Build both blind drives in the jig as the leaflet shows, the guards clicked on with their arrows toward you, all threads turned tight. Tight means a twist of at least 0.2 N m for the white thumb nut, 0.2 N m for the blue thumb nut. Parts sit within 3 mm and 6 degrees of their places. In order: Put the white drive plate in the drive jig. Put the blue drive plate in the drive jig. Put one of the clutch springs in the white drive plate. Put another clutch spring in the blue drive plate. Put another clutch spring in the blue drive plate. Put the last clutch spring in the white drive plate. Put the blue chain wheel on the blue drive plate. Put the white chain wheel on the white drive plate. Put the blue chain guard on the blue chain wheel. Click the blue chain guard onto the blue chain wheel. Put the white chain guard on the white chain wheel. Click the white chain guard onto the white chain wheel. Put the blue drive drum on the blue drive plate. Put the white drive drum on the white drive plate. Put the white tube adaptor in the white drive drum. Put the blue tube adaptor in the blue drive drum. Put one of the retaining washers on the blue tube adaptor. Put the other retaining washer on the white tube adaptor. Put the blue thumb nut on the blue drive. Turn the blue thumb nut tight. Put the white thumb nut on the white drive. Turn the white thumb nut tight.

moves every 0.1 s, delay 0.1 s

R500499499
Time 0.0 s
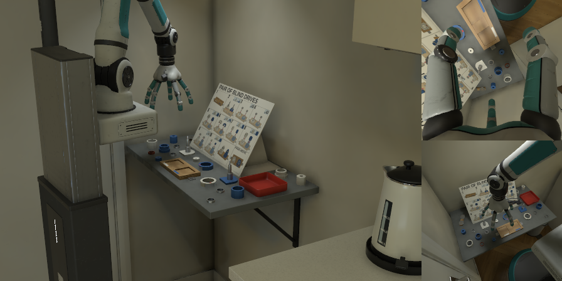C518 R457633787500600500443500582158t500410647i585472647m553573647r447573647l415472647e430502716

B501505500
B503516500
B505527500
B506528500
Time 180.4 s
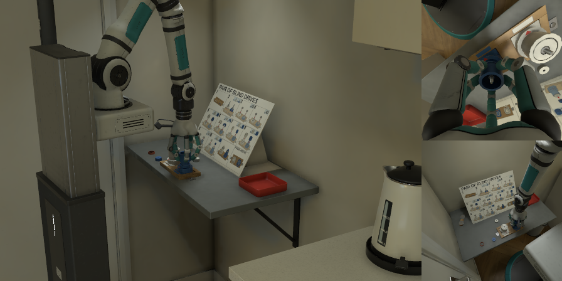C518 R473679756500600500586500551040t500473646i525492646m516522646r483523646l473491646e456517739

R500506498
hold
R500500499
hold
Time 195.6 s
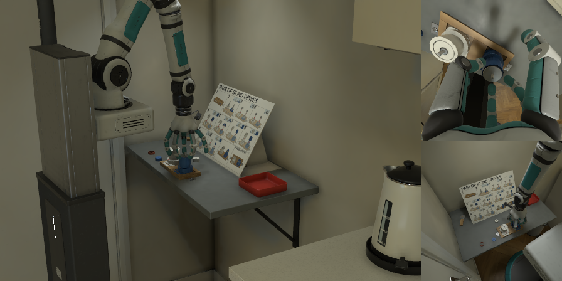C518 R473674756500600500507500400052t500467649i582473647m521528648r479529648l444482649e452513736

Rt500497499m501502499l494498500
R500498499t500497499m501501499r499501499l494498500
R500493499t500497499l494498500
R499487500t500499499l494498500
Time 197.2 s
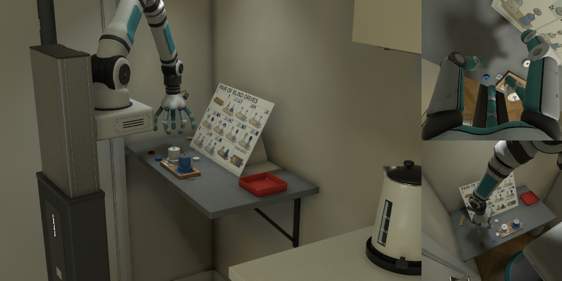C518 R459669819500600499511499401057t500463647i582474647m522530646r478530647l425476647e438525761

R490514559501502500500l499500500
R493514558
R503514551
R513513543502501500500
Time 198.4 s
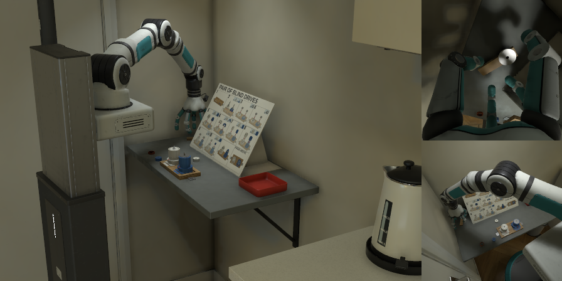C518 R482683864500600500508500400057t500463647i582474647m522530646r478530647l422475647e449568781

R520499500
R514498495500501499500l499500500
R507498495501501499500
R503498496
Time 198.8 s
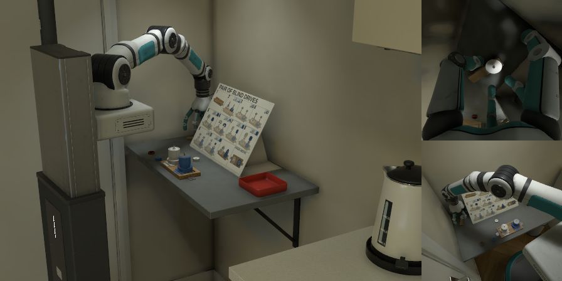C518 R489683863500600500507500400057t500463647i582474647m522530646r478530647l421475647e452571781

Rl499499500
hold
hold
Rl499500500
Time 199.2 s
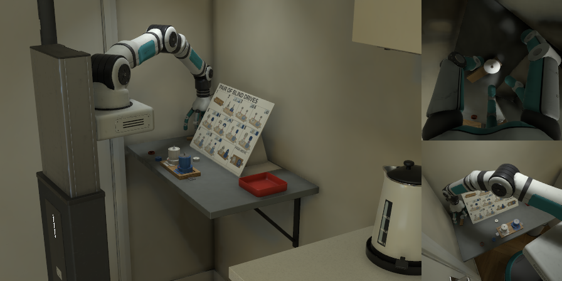C518 R489683863500600500507500400057t500463647i582474647m522530646r478530647l420474647e452571781

Rl499500500
Rl499500500
R500499499l499500500
hold
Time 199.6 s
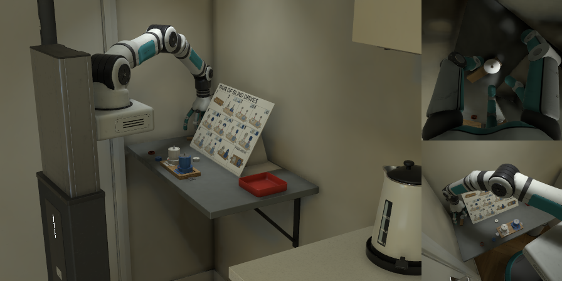C518 R489683863500600500507500400057t500463647i582474647m522530646r478530647l419474647e452571781

hold
hold
hold
hold
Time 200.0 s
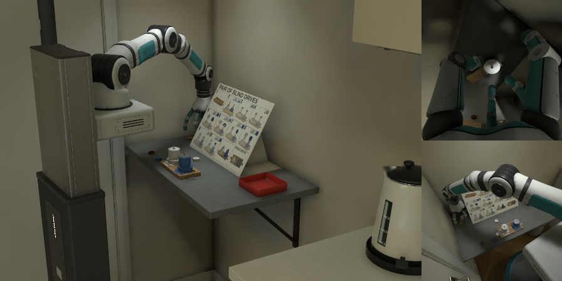C518 R489683863500600500507500400057t500463647i582474647m522530646r478530647l418474647e452571781

R500498498
hold
hold
hold
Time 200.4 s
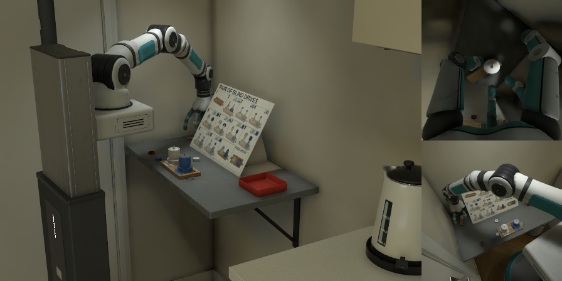C518 R489683863500600500507500400057t500463647i582474647m522530646r478530647l418474646e452571781

R499505499
R499512499
R499516499
R500515499
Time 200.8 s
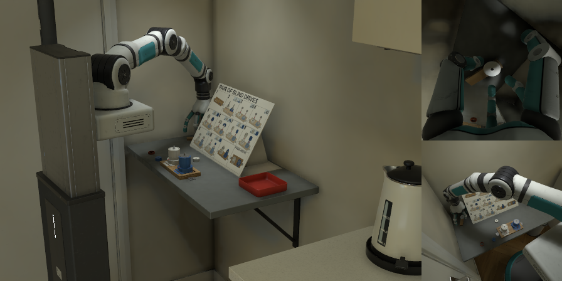C518 R489687863500600500507500400057t500463647i582474647m522530646r478530647l418474647e453575781

R500511499500500500500
R500507499
hold
R499500498
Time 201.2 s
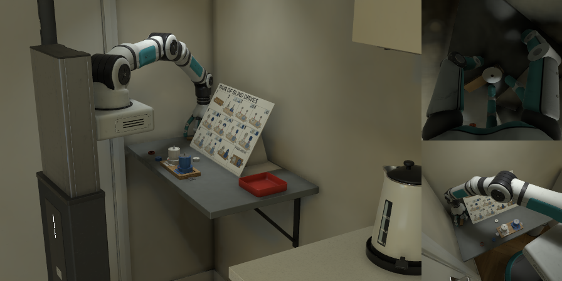C518 R489691863500600500507500400057t500463647i582474647m522530646r478530647l418474647e453579782

hold
hold
Rt500503501m498498501r502498501
hold
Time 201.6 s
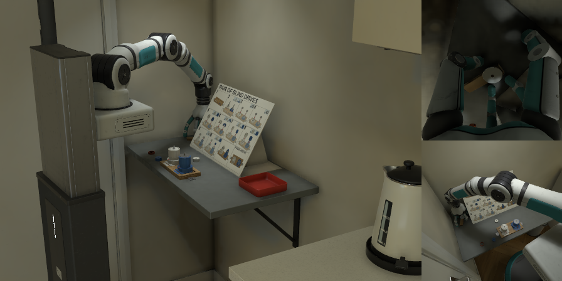C518 R489691863500600500507500400057t500464647i582474647m522529647r478530647l418474647e453578782

Rt500503501
Rt500503501m499498501r501498501
Rt500504501m499498501r501498501
hold
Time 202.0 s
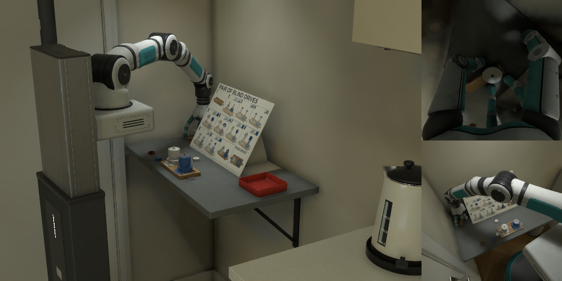C518 R489691863500600500507500400050t500468648i582474647m520527648r480527648l418474647e453578781

Rt500504500m498498500r501498500
Rt500504500m498498500r502498500
hold
Rt500504500m499498500r502498500
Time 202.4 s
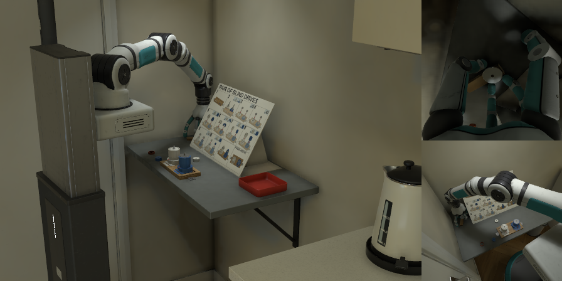C518 R489691863500600500507500400044t500473648i582474647m518525648r482525649l418474647e453578781

Rt500504500m499498500
Rm499498500r501498500
Rt500504500m499498500r501498500
R500496499t500504500m499498500r501498500
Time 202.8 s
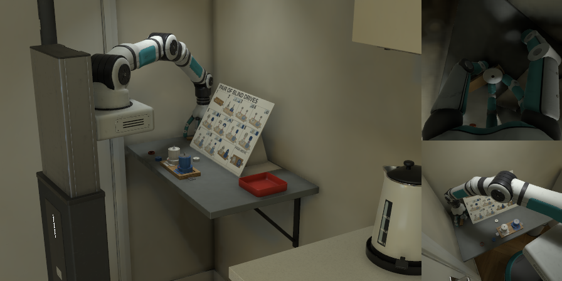C518 R489691863500600500507500400039t500476649i582474647m517524648r483524649l418474647e453578781

R500493499t500504500
R498491499t500504500m498498500r502498500
R494490498500499500500t500504500
R485489498t500504500
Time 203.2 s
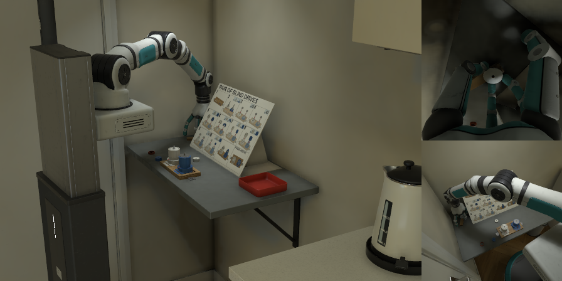C518 R488689863500600500507500400038t500478650i582474647m517524649r483523649l418474647e452576781

R475489496500498500500t500504500r501498500
R467489491
R463488484t500504499
R462485479500501500500
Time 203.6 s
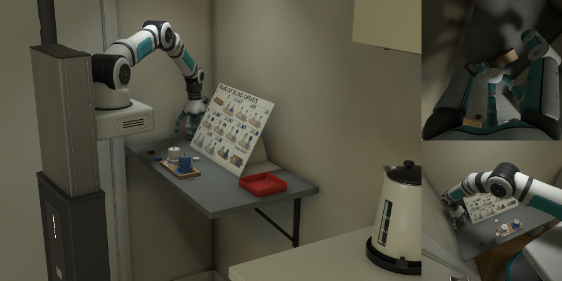C518 R475684860500600500509500400038t500479651i582474647m517524650r483524650l418474647e446563781

R464481476500503500500
R466478475500504501500
R468476474500504501500
R473477470499499500500
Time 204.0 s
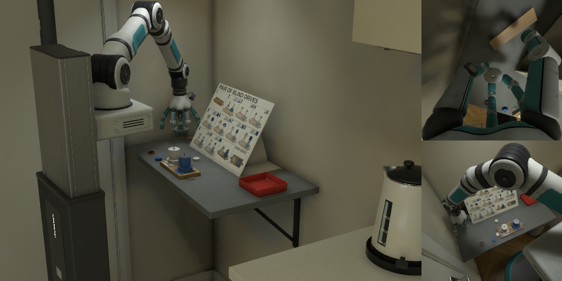C518 R460676850500600501504501400037t500479651i582474647m517524650r483524650l418474647e439545776

R479480464499491500500
R485482459500483501500
R490484456500478501500
R492485455499476500500
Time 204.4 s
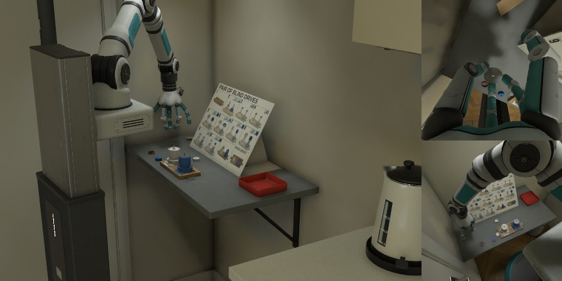C518 R453668834500600501525501403037t500479651i582474647m517524650r483524650l418474647e435530767

R493486456499475500500
R493486456499475500500
R493486455500474500500
R497488455500472500500
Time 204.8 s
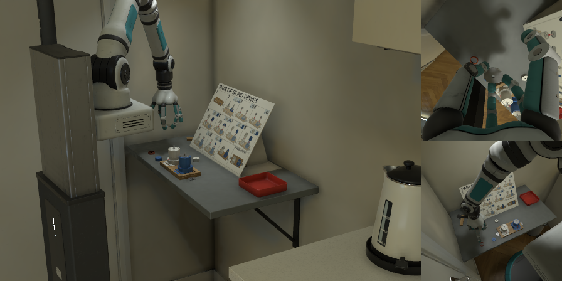C518 R450663815500600500559500420037t500479651i582474647m517524650r483524650l418474647e433519755

R503491454499468500500
R510495454499465500500
R514497455499463500500
R515498456499462500500
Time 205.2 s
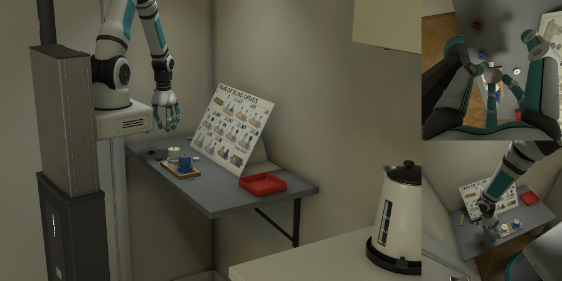C518 R454660796500600500591500458037t500479651i582474647m517524650r483524650l418474647e434512744

R515499457499463500500
R514499462500467500500
R511498468500472500500
R507499478500481500500
